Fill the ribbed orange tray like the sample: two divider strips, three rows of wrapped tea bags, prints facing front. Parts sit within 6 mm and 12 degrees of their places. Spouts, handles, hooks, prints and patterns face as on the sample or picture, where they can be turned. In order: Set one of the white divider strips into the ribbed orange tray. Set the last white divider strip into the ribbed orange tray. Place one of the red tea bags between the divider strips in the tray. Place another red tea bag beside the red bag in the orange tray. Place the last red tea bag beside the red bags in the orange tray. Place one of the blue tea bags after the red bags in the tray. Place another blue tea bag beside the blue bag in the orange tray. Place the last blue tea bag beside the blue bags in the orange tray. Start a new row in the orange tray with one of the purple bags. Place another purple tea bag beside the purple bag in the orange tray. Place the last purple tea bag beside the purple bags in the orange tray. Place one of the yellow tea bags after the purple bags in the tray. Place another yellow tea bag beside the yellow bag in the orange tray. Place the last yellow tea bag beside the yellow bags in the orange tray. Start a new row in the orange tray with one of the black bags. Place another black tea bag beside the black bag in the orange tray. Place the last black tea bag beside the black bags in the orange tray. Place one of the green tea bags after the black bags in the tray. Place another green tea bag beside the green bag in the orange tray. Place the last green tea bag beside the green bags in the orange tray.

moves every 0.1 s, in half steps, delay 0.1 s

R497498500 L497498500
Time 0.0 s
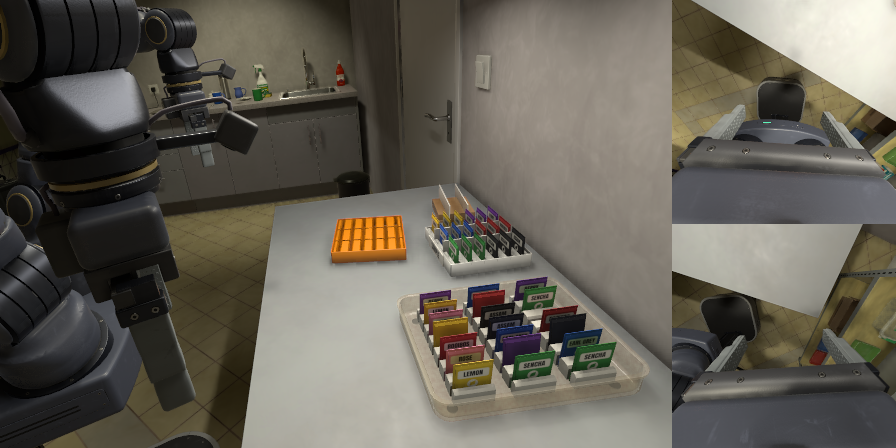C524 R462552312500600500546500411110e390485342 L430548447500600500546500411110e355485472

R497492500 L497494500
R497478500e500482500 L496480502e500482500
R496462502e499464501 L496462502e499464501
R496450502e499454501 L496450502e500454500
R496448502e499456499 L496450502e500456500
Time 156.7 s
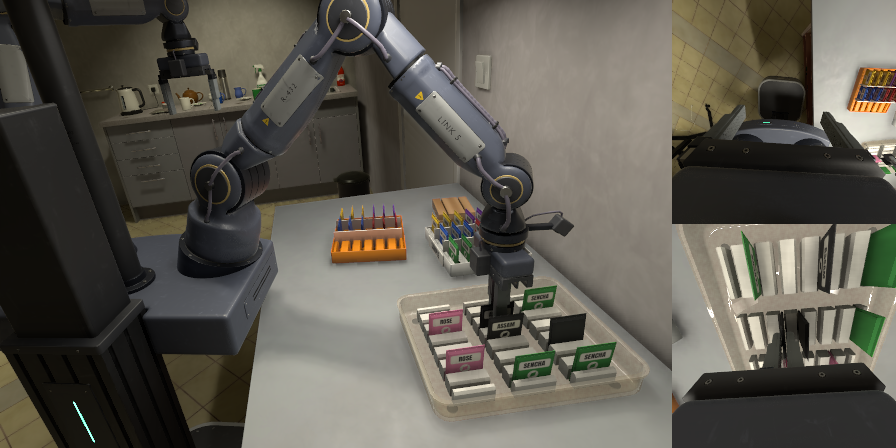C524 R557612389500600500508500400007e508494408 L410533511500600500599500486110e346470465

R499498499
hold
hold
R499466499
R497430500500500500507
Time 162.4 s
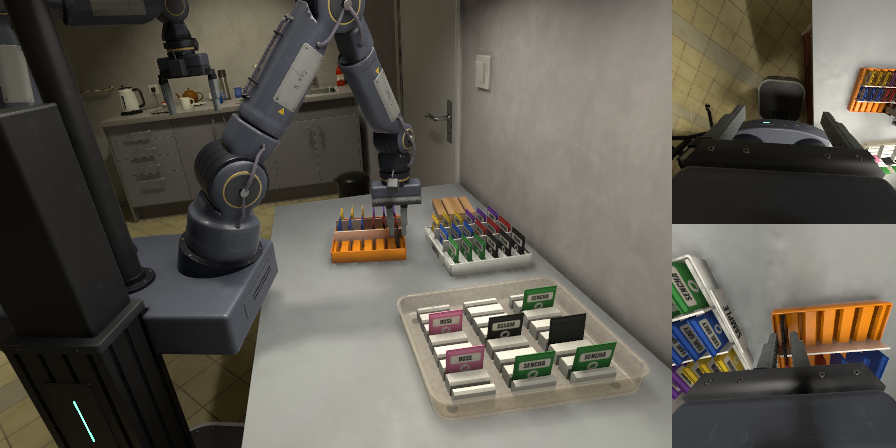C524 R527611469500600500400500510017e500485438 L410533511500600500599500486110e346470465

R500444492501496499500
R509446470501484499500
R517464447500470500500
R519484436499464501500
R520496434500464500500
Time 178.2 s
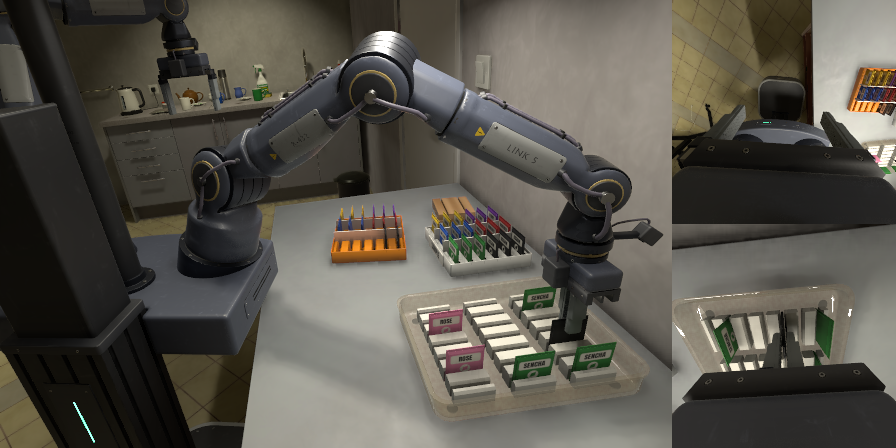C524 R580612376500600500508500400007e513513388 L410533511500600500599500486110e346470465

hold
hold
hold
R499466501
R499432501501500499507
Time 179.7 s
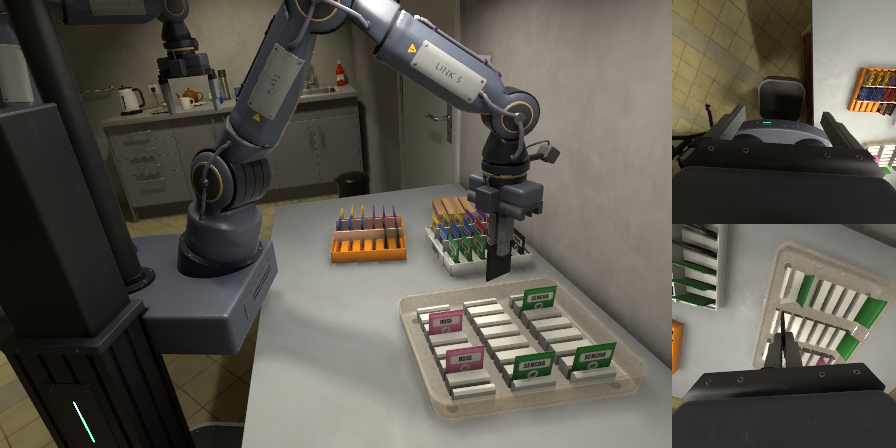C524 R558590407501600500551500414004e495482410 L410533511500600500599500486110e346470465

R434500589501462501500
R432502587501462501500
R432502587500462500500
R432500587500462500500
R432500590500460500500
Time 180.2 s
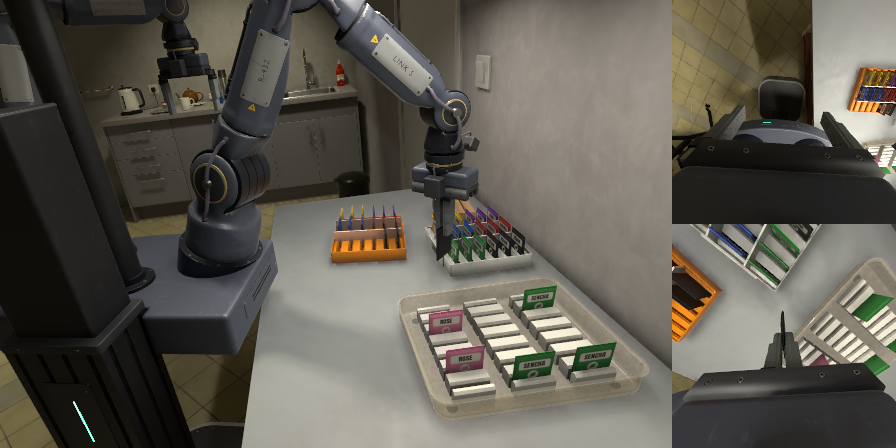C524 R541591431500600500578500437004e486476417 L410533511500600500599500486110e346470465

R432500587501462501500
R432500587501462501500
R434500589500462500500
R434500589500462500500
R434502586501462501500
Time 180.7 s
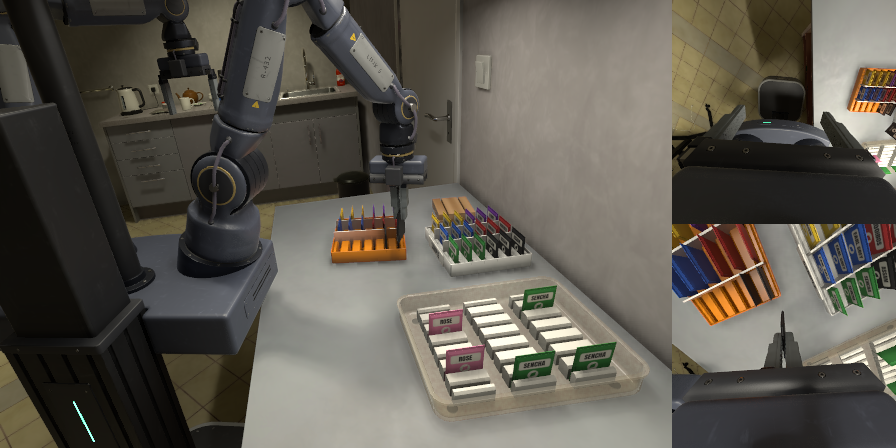C524 R523591455500600499595499469004e484475420 L410533511500600500599500486110e346470465

R444502571501468501500e526512502
R458500554500476500500e526514502
R476498529500488500500
hold
hold
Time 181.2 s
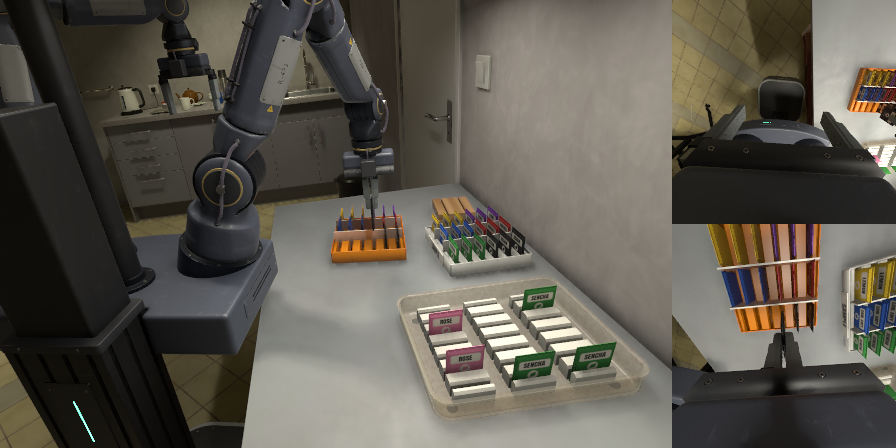C524 R513592470500600499600500490004e489477421 L410533511500600500599500486110e346470465

hold
hold
hold
R498498496
hold
hold
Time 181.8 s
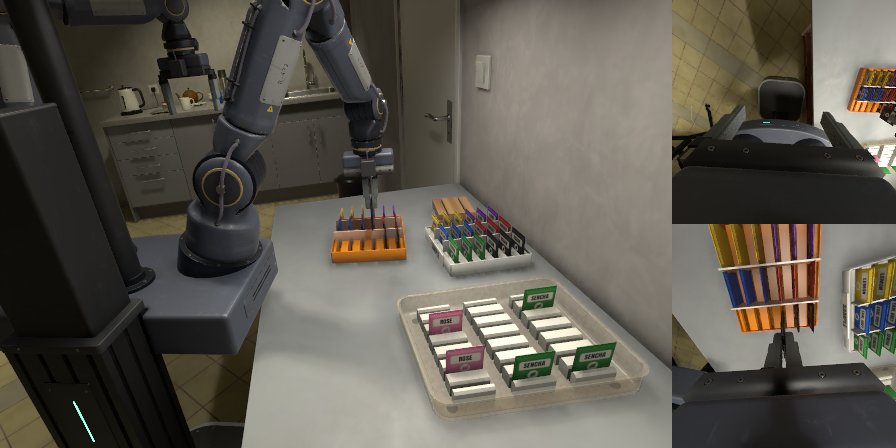C524 R513592470500600500600500490004e489477421 L410533511500600500599500486110e346470465

hold
R497514500500498500500
R497530500
R497538497
R497538497
R497534503
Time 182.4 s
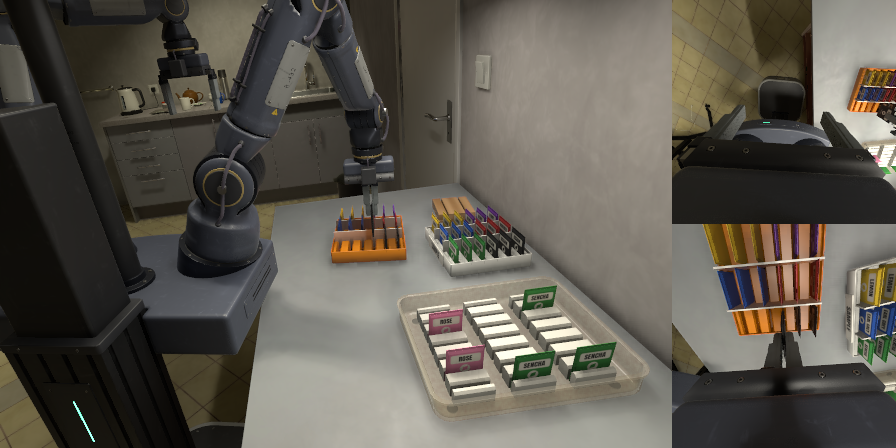C524 R512598470500600499600500491004e496481422 L410533511500600500599500486110e346470465

R500526506
R500524503
R497526500
R497526497
R497524497
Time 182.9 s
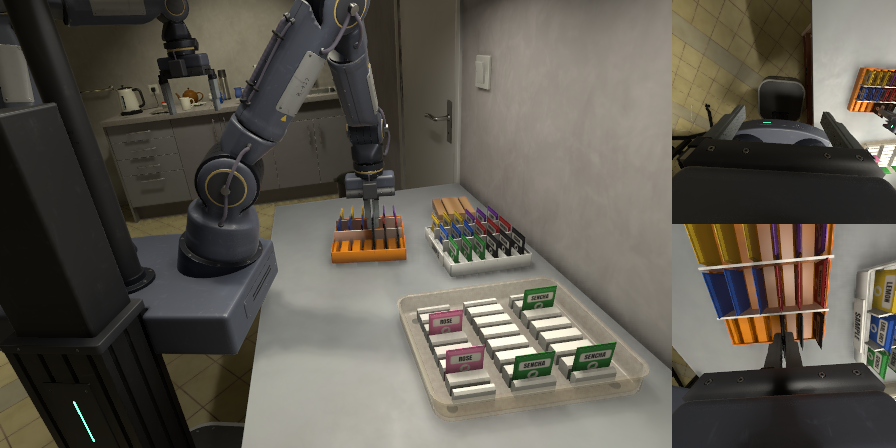C524 R513607471500600499600500491004e503486424 L410533511500600500599500486110e346470465

R497518497
R499512499
R499506499
hold
hold
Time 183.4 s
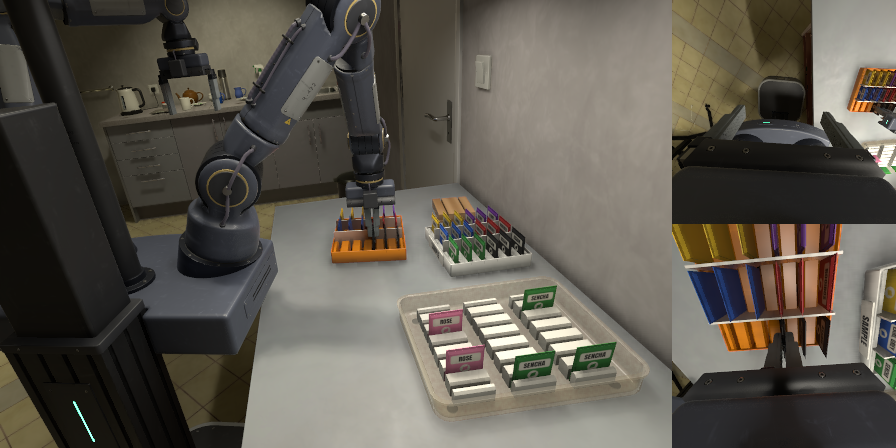C524 R513611471500600500600500491004e505489426 L410533511500600500599500486110e346470465

hold
R499498499500500500513
hold
hold
hold
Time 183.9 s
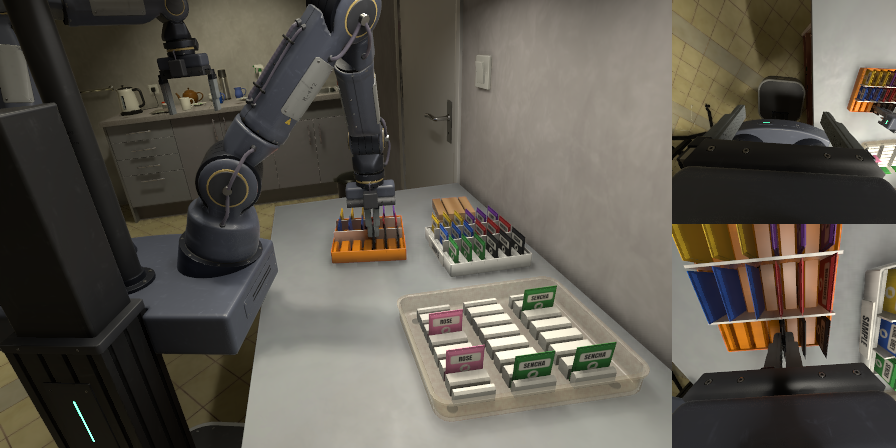C524 R513611471500600499600500491004e505489426 L410533511500600500599500486110e346470465

hold
hold
R499492499
R498466496500502500500
R505442489500506500500
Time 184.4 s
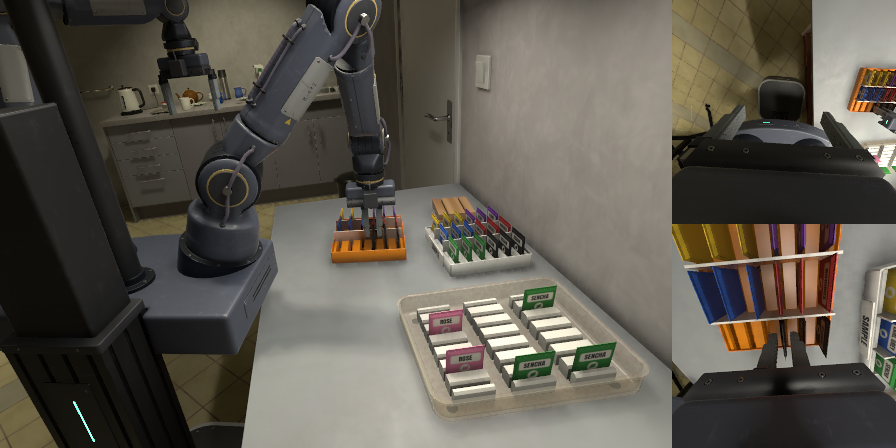C524 R513610471500600499600500491017e503487425 L410533511500600500599500486110e346470465

R527448465501518499500
R550468443501530499500
R563486430500538500500e482490472
R563496427500540500500
R561500429500538500500
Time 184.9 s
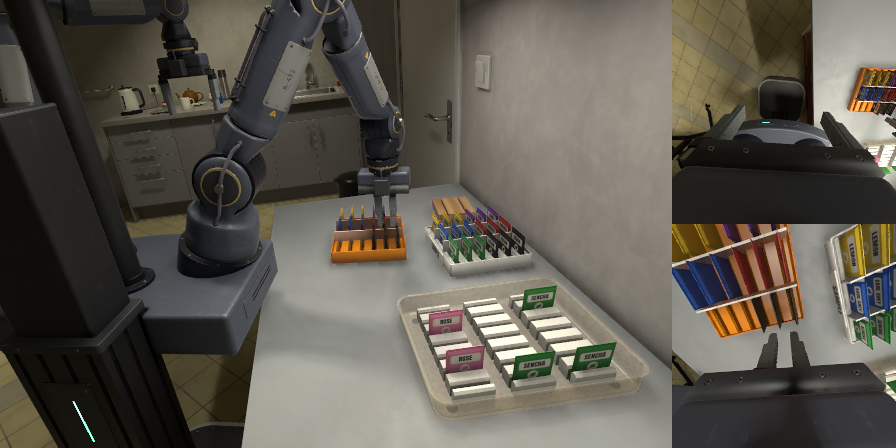C524 R524600458500600500595500468017e495481418 L410533511500600500599500486110e346470465

R561500429500538500500
R561500429500538500500
R563500427500538500500
R563500427499540499500
R563500427499540499500
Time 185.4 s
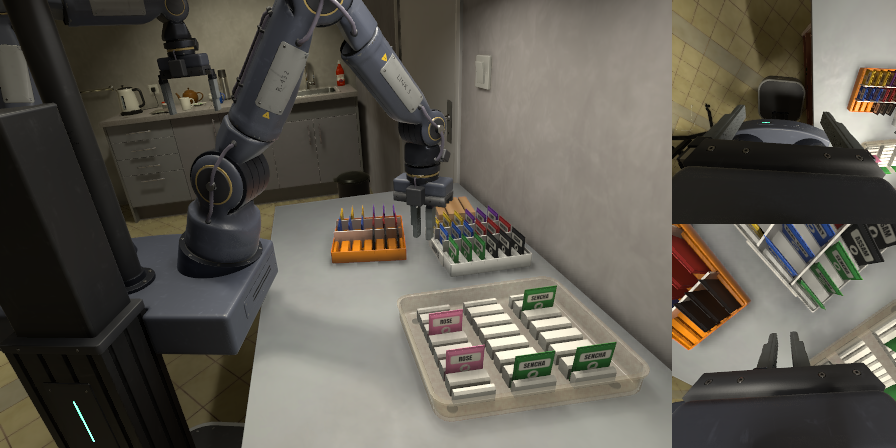C524 R541601439499600500577501436017e497483413 L410533511500600500599500486110e346470465

R561500429500538500500
R561500429500538500500e523524472
R561500429499538499500
R563500427500538497500
R563500430501538499500
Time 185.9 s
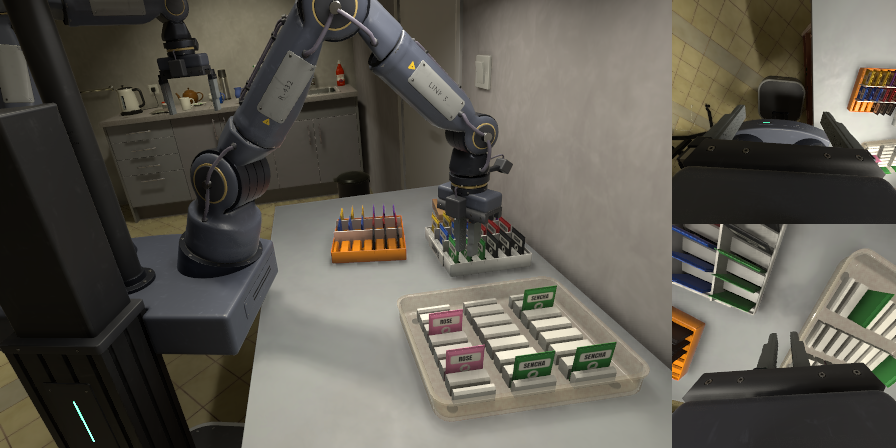C524 R558601420500600500549500413017e503490407 L410533511500600500599500486110e346470465

R561500429500538500500
R563500427499540499500
R560500433499538499500
R550500443500532500500
R540500455500524500500
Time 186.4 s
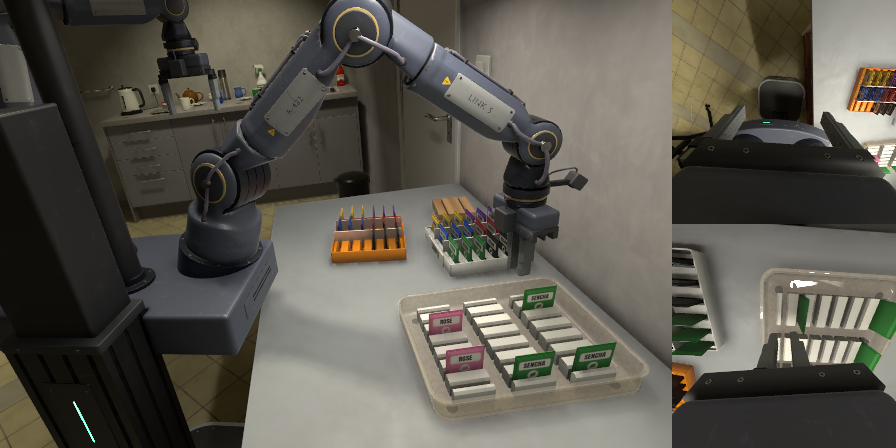C524 R575602401500600500516500401017e511500402 L410533511500600500599500486110e346470465

R520500472500514497500
R504498493
hold
hold
hold
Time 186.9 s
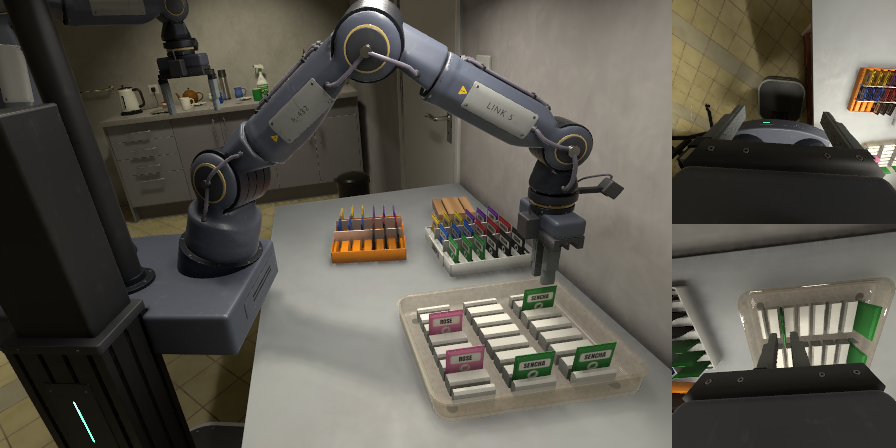C524 R579602397500600500507500400017e512502401 L410533511500600500599500486110e346470465

hold
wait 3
R497522500
R497544500500500500497e517528488
R499546501
R499530501
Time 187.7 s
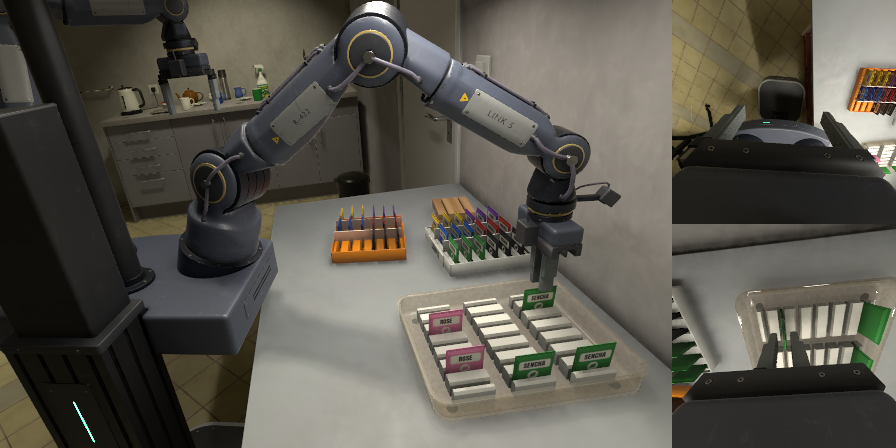C524 R578608397500600500507500400017e514505399 L410533511500600500599500486110e346470465

R497514503
hold
hold
R499498499500500500497
hold
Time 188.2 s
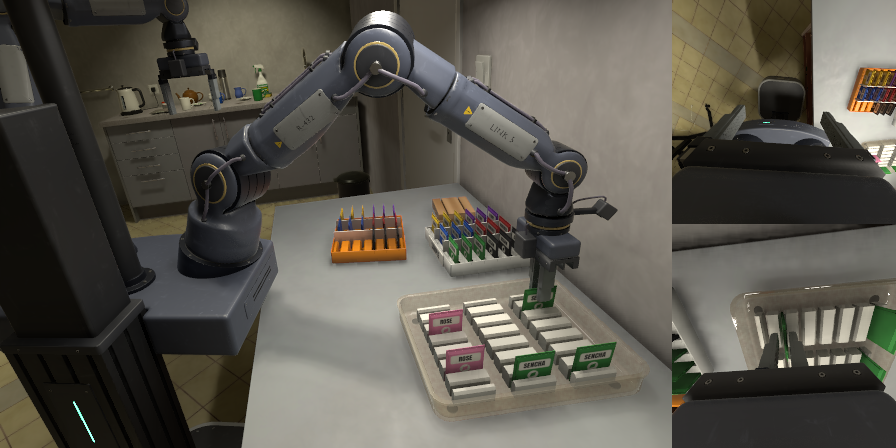C524 R578611397500600500507500400011e515506399 L410533511500600500599500486110e346470465

R497498500500500500497
hold
R499498499500500500497
hold
hold
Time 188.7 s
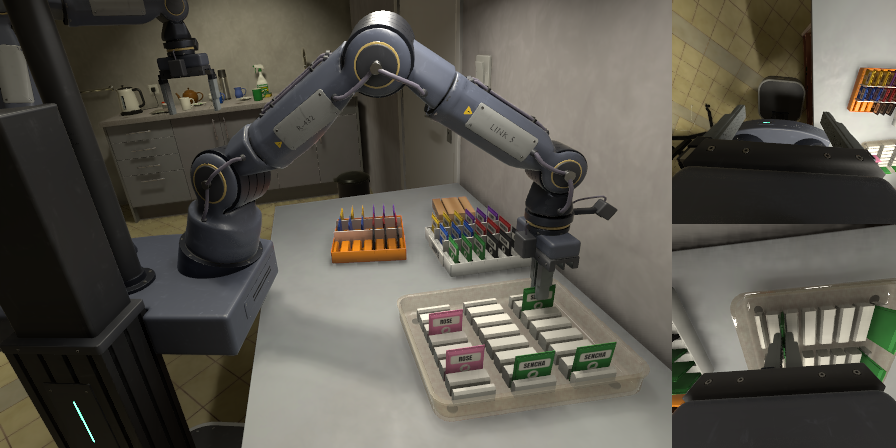C524 R579611397500600500507500400004e515506399 L410533511500600500599500486110e346470465

hold
R499466499
R497432500500500500507
R493404504500502500500
R486400512500508500500
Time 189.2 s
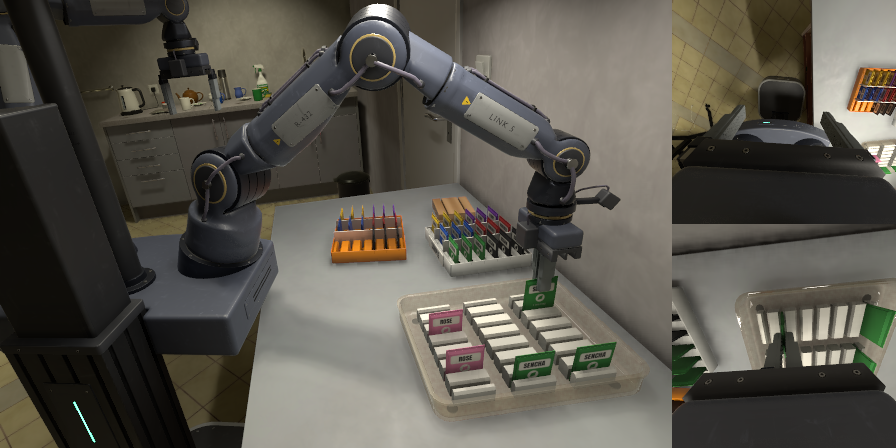C524 R578602397500600500507500400004e511500401 L410533511500600500599500486110e346470465

R468430528500520500500
R449466546500532500500
R441488554500538500500
R438496557501540501500
R440500556501540501500
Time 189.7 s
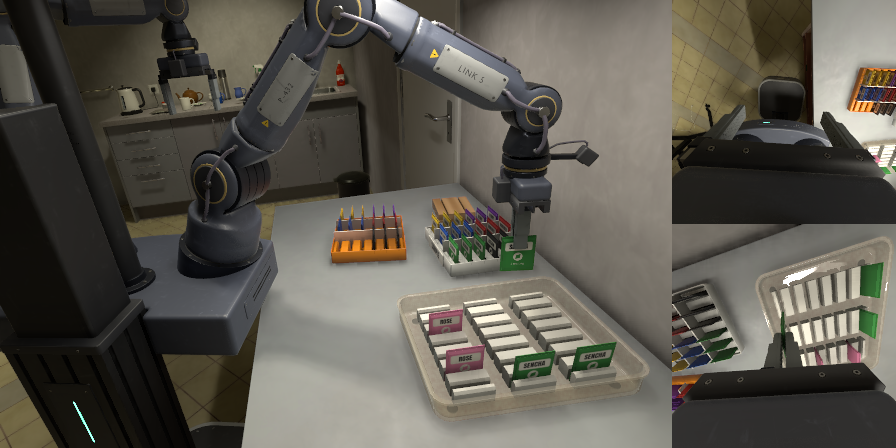C524 R568590408500600500482500402004e501487410 L410533511500600500599500486110e346470465

R441500554500540500500
R440500556500540500500
R440500556500538500500
R440500556500540500500
R440500556500540500500
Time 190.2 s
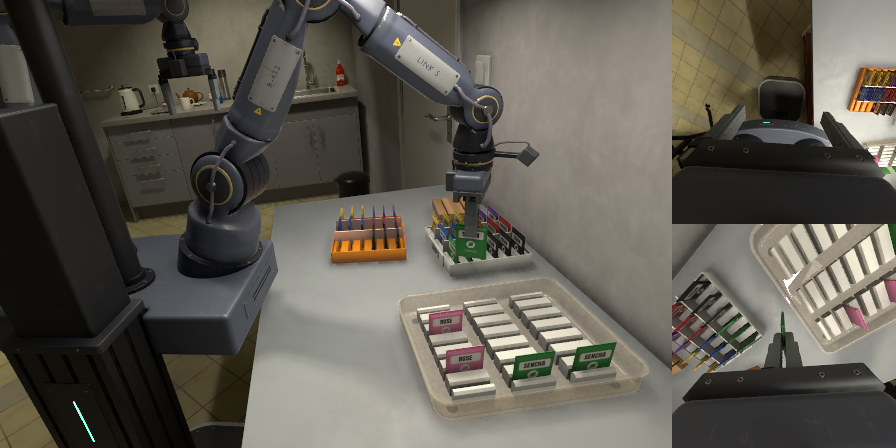C524 R552590424500600499448500415004e492480417 L410533511500600500599500486110e346470465

R441500554501540501500
R440500556503540500500
R440500556500538500500
R440500556500540500500
R441500554500540500500
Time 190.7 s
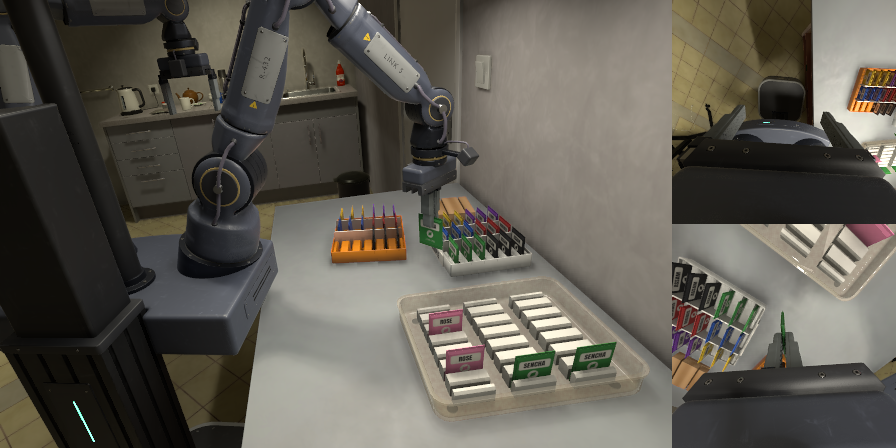C524 R537591439500600499421500439004e485475421 L410533511500600500599500486110e346470465

R441500554500540500500
R440500556501540501500
R441500554503540500500
R441500554501538499500
R438500554500538500500
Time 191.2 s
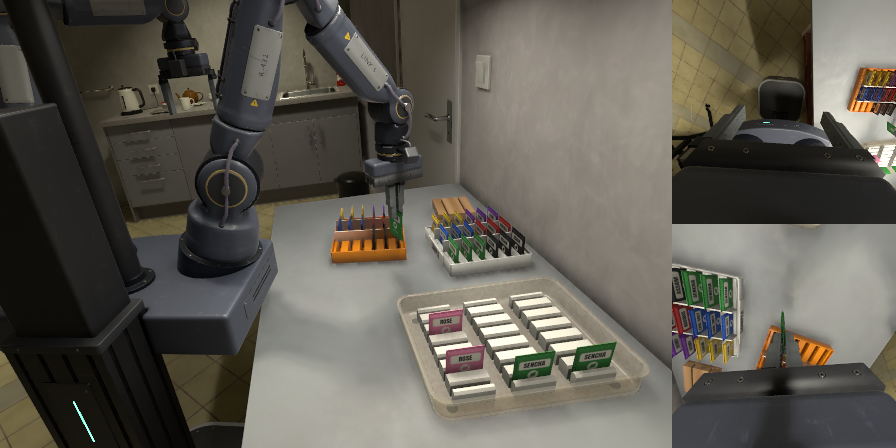C524 R521591455500600500404500472004e481473422 L410533511500600500599500486110e346470465

R440500553500540500500
R442500553501540501500
R449500546501534501500
R459500535500526500500
R477500519500516500500
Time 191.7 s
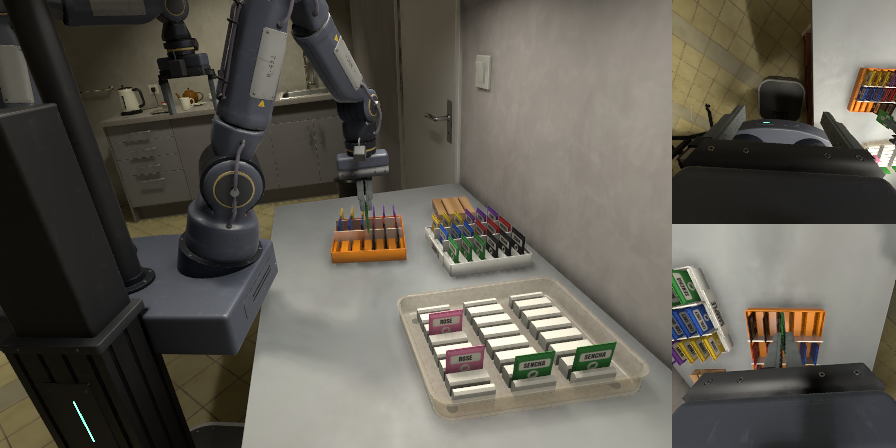C524 R507592469500600500400500505004e482474424 L410533511500600500599500486110e346470465

hold
hold
hold
hold
hold
R499514499e518508501
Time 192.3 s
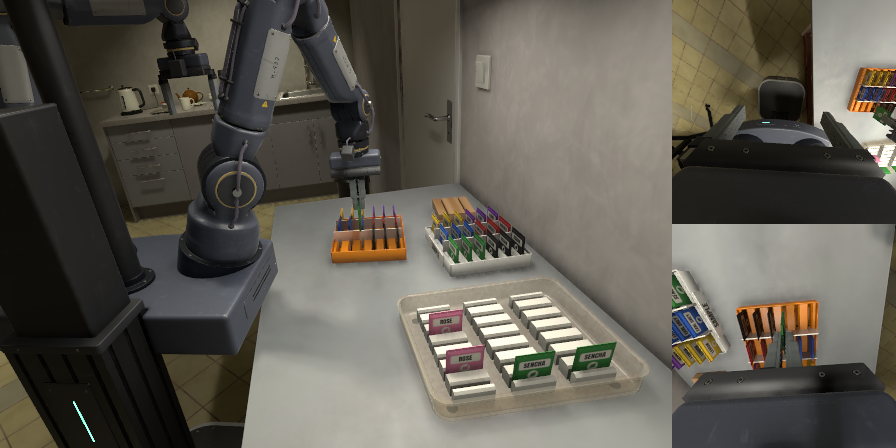C524 R505592470500600500400500509004e483474424 L410533511500600500599500486110e346470465

R497530500e536516506
R499538499
R499538499
R497532500
R497526503
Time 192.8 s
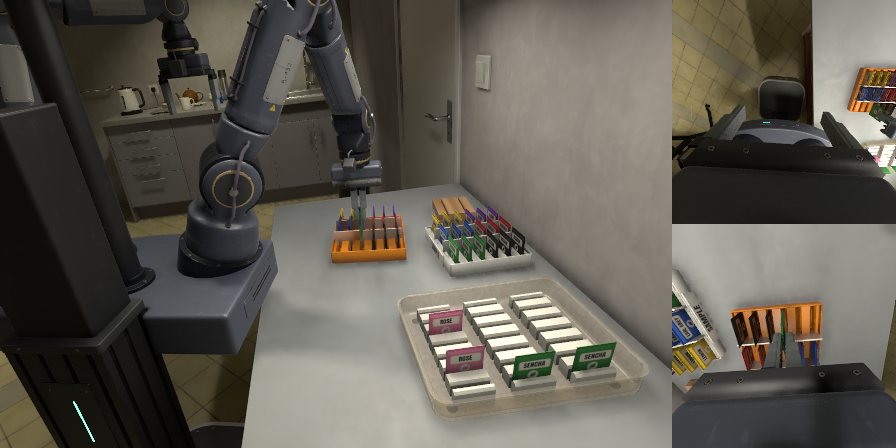C524 R505600471500600500400500509004e492479427 L410533511500600500599500486110e346470465

R497526503
R499528501e516512524
R499526499e508508529
R497522497e504506528
R498518496e504504523
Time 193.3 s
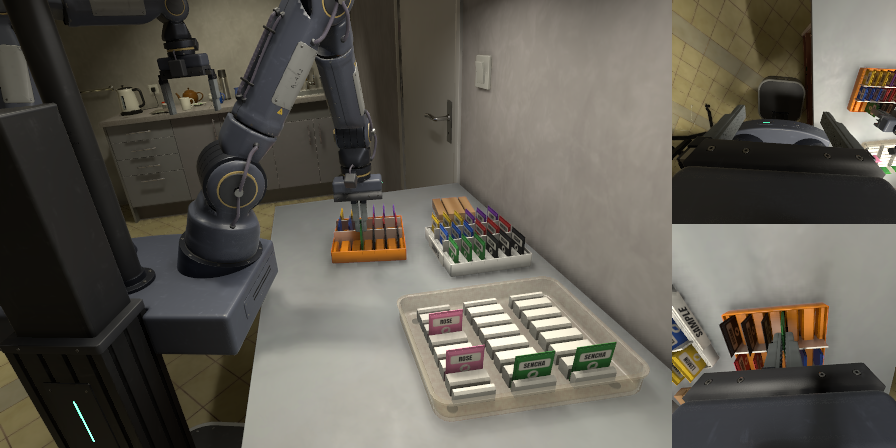C524 R506608471500600500400500509004e496482433 L410533511500600500599500486110e346470465

R497512497e503504517
R499506499
hold
hold
hold
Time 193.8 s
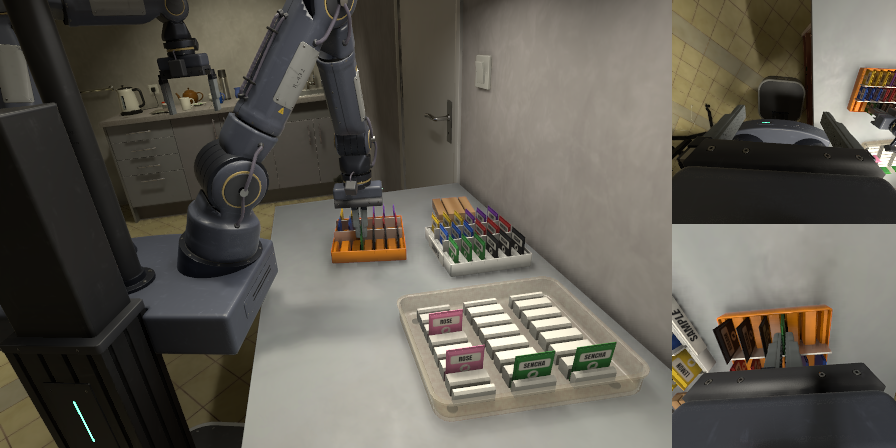C524 R505611471500600500400500509004e497483435 L410533511500600500599500486110e346470465

R499498499500500500513
hold
hold
hold
hold
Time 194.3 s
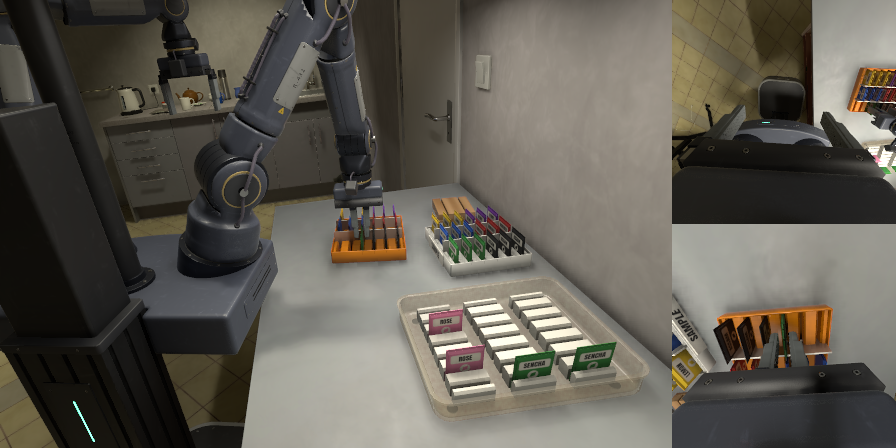C524 R506611471500600500400500509017e497483435 L410533511500600500599500486110e346470465

hold
R497482497
R498454496
R512444478501490499500
R535458448500476500500
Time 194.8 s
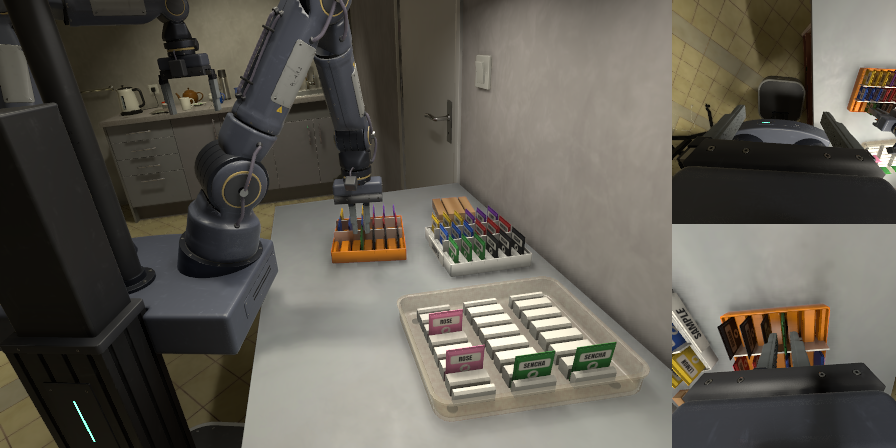C524 R506604471500600500400500508017e491478430 L410533511500600500599500486110e346470465

R548476425500468500500
R554490419500464500500
R554498419500462500500
R557500419500462500500
R555500420500462500500
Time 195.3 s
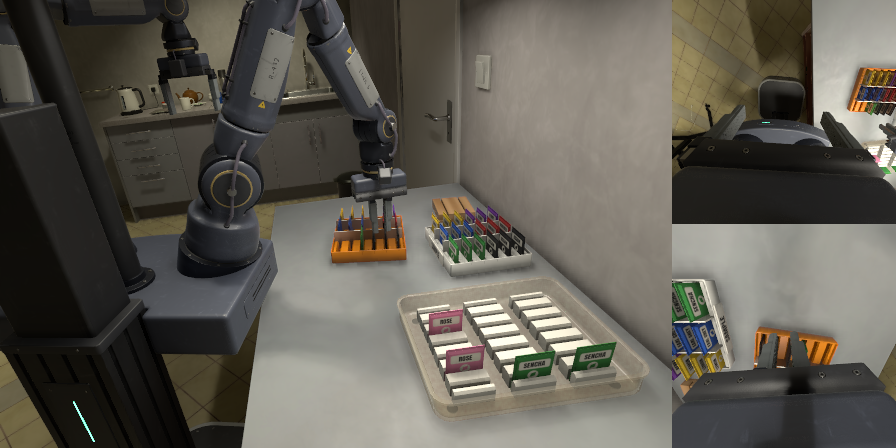C524 R520600451500600500403500478017e487476423 L410533511500600500599500486110e346470465

R555500417499462499500
R555500415499462499500
R554500419500462500500
R554500419500462500500
R554500419500462500500
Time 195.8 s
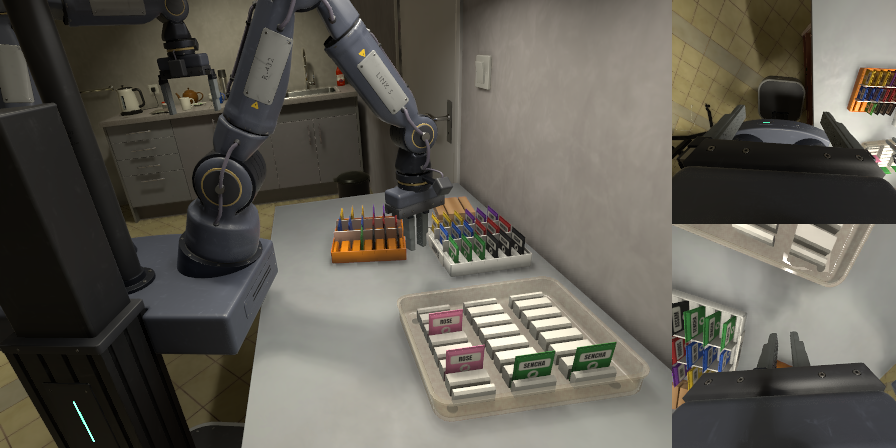C524 R535601429500600500416500446017e491479419 L410533511500600500599500486110e346470465

R554498416499462499500e526520469
R554500416499462499500
R555500417500462500500
R555500420500462500500
R554500422499462499500
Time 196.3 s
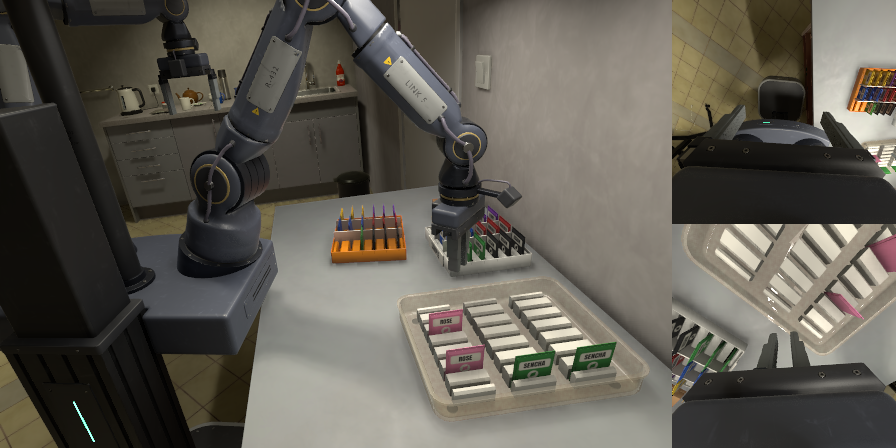C524 R550601407499600500439500421017e499485410 L410533511500600500599500486110e346470465

R554500419499462499500
R554500419501464499500
R554500419501464499500
R555500417500462500500
R552500420499464499500
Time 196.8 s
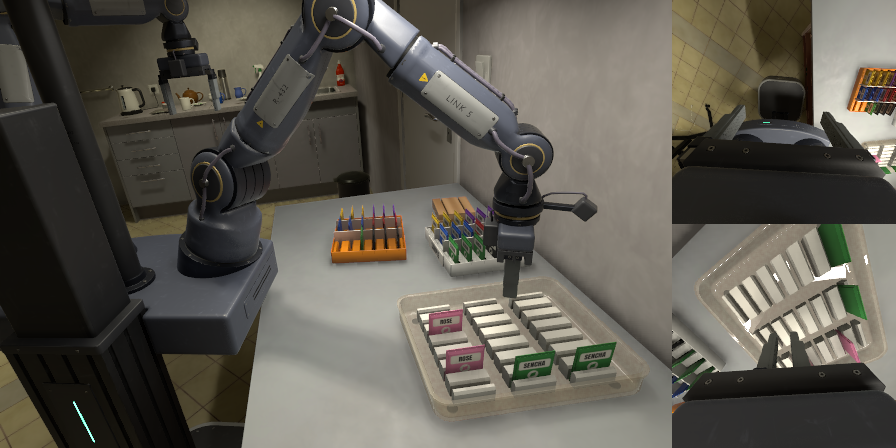C524 R565602385500600501470501405017e506496399 L410533511500600500599500486110e346470465

R554500419499464499500
R554498419499462499500
R550500426500466500500
R540500439500472500500
R527498462499482499500
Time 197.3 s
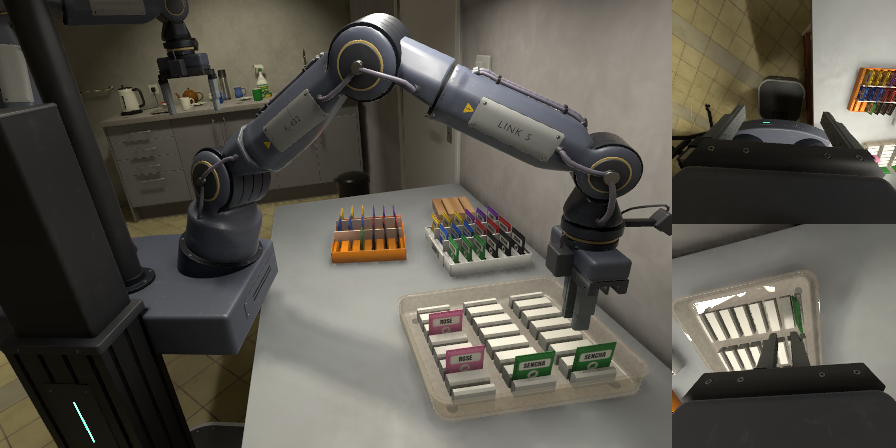C524 R579602364499600500502500400017e513512388 L410533511500600500599500486110e346470465

hold
hold
R497498500
hold
R499512499
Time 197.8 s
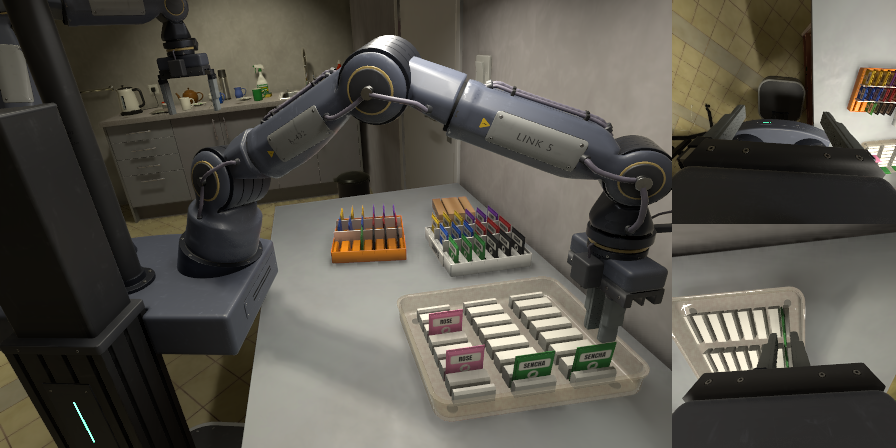C524 R581602361500600500508500400017e514513388 L410533511500600500599500486110e346470465

R497536500
R499546501501500499497
R497538503
R497522503
hold
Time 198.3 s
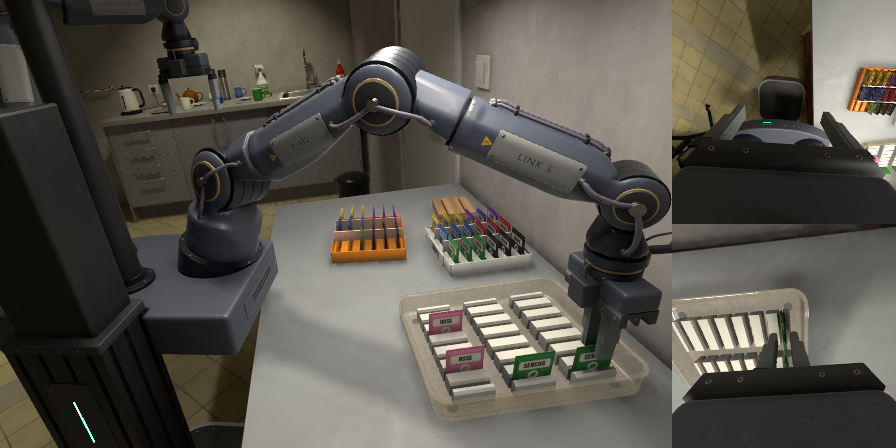C524 R581611361500600500508500400014e515518387 L410533511500600500599500486110e346470465

hold
R499496499500500500497
hold
R500498500500500500497
hold
